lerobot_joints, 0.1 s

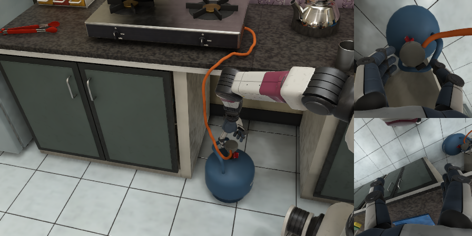R joints 170 6 82 108 -49 -76 4, 455 69 933, 0 0 -100, 0 100 0, 126, tips 0 -75 145, 23 74 147, 0 74 147, -23 74 147. L joints 64 66 102 57 -83 -38 -36, 472 624 368, 1 0 -100, -93 35 -1, 76, tips 0 48 145, 23 -46 147, 0 -46 147, -23 -45 147. Torso joints 20. Camera -555 130 1527, 59 46 -66, 58 -81 -6
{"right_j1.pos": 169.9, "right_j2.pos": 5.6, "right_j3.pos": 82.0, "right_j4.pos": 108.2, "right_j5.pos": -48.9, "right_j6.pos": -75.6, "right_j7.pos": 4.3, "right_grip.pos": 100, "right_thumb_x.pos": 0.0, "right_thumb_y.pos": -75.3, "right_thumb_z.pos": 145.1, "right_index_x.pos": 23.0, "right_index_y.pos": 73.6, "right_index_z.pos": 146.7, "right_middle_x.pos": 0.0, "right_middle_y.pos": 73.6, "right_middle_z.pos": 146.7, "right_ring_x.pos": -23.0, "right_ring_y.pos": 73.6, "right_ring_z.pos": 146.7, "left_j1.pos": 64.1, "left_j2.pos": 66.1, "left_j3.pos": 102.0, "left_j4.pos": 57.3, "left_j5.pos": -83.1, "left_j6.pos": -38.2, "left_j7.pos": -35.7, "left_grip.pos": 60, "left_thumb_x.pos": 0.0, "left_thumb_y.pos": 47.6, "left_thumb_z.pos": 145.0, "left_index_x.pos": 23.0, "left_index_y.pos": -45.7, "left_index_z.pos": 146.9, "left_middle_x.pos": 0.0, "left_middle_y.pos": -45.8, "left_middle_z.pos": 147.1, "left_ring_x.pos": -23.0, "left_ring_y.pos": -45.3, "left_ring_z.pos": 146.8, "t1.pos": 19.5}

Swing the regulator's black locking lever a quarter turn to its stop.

{"right_j1.pos": 169.9, "right_j2.pos": 5.6, "right_j3.pos": 82.0, "right_j4.pos": 108.2, "right_j5.pos": -48.9, "right_j6.pos": -75.5, "right_j7.pos": 4.3, "right_grip.pos": 100, "right_thumb_x.pos": 0.0, "right_thumb_y.pos": -75.3, "right_thumb_z.pos": 145.1, "right_index_x.pos": 23.0, "right_index_y.pos": 73.6, "right_index_z.pos": 146.8, "right_middle_x.pos": 0.0, "right_middle_y.pos": 73.6, "right_middle_z.pos": 146.8, "right_ring_x.pos": -23.0, "right_ring_y.pos": 73.6, "right_ring_z.pos": 146.8, "left_j1.pos": 66.7, "left_j2.pos": 67.4, "left_j3.pos": 98.3, "left_j4.pos": 60.8, "left_j5.pos": -91.2, "left_j6.pos": -38.8, "left_j7.pos": -20.8, "left_grip.pos": 44, "left_thumb_x.pos": 0.0, "left_thumb_y.pos": 37.5, "left_thumb_z.pos": 145.0, "left_index_x.pos": 23.0, "left_index_y.pos": -33.6, "left_index_z.pos": 146.9, "left_middle_x.pos": 0.0, "left_middle_y.pos": -34.5, "left_middle_z.pos": 147.1, "left_ring_x.pos": -23.0, "left_ring_y.pos": -33.1, "left_ring_z.pos": 146.8, "t1.pos": 19.4}
